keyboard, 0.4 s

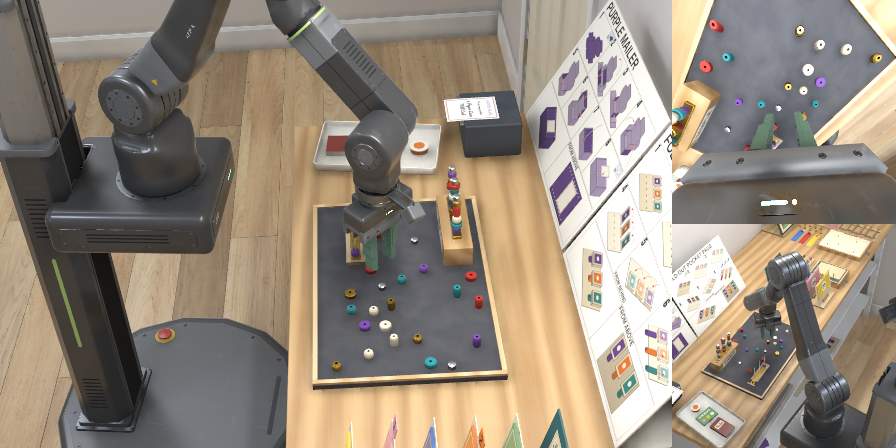R 1 1144 1290, 0 100 1, -74 0 -68, 29. Camera 1244, -4 64 77, 100 6 0

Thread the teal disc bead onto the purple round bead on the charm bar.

> d38 f25 s88 e10
